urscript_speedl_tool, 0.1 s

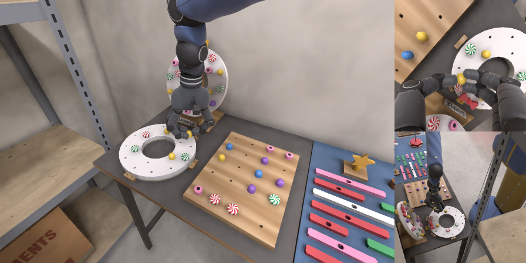R -27 392 476, -5 100 0, -98 -5 -17, 9, tips 0 -17 158, 15 15 160, -15 15 160. Base. Camera 1263, 0 62 78, 100 1 0

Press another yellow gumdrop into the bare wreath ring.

speedl(in_tool([0.020, -0.020, 0.065, 0.00, 0.00, 0.00]), a=5)
rq_move(255)
set_thumb([0.000, 0.000, 0.000])
set_index([0.000, 0.000, 0.000])
set_middle([0.000, 0.000, 0.000])
set_base([0.000, 0.000, 0.00])
